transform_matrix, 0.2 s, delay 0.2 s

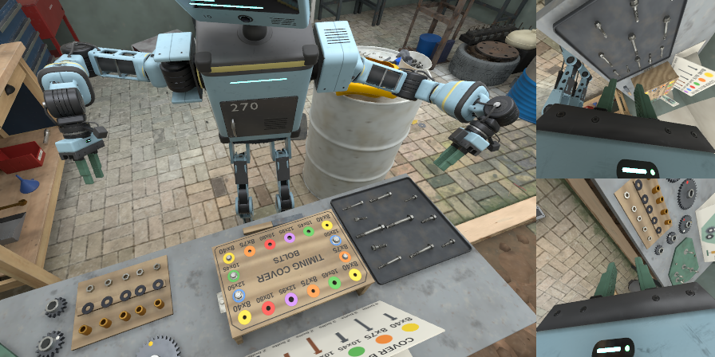R 344 -498 266, 43 0 -90, 89 -16 42, 33. L 359 561 199, 23 -61 -76, 86 -25 45, 32. Base. Camera 886 -35 838, -64 5 -77, 10 99 -2
right matrix: 0.145 0.893 0.426 0.344 0.987 -0.162 0.004 -0.498 0.073 0.420 -0.905 0.266; gripper: 0.033
left matrix: 0.464 0.857 0.225 0.359 0.752 -0.246 -0.611 0.561 -0.468 0.453 -0.759 0.199; gripper: 0.032
base: 0.000 0.000 0.000

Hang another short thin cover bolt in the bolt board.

right matrix: 0.145 0.893 0.426 0.344 0.987 -0.162 0.004 -0.498 0.072 0.420 -0.905 0.267
left matrix: 0.134 0.972 0.194 0.350 0.796 0.011 -0.605 0.571 -0.590 0.236 -0.772 0.126
